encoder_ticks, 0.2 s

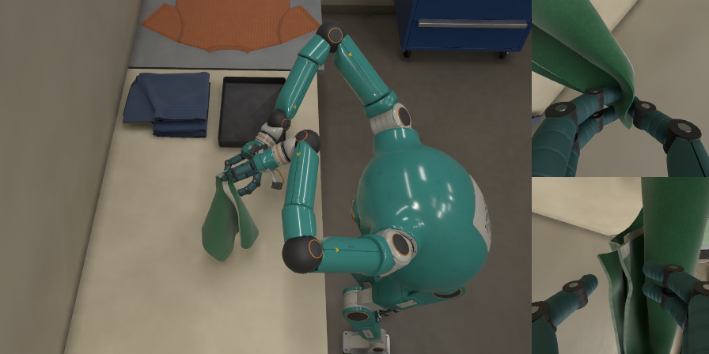R joints 165 62 -131 121 -29 -12 59, 539 48 217, 46 80 -38, -88 48 -6, 45, tips 0 -32 146, 12 30 146, -12 30 147. L joints 156 64 -79 119 71 -105 -49, 534 126 367, 85 23 -47, 22 67 71, 1, tips 0 11 147, 12 -6 147, -12 -7 147. Torso joints 339. Base. Camera 306 1023 1651, 8 -58 -81, -99 -14 0
3924,2755,559,3427,1719,1914,2720,45,0,-32,146,12,30,146,-12,30,147,3823,2772,1146,3397,2852,855,1488,1,0,11,147,12,-6,147,-12,-7,147,339,0,0,2048

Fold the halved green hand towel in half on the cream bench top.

3888,2732,590,3401,1764,1910,2671,46,0,-32,146,12,31,146,-12,30,147,3823,2772,1146,3398,2851,855,1487,0,0,-7,138,12,6,141,-12,5,141,339,0,0,2048
